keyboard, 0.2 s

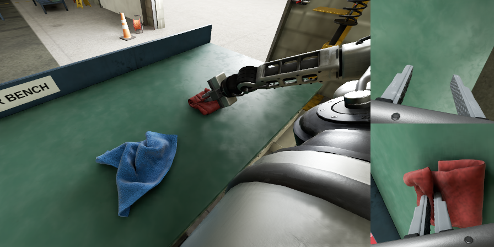R 85 398 532, -48 71 52, 48 71 -52, 8. L -426 225 -24, 0 100 0, 69 0 -72, 59. Base. Head -43 46. Camera 656, 0 72 70, 100 0 0

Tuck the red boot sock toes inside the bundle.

R> d2 f2 s3
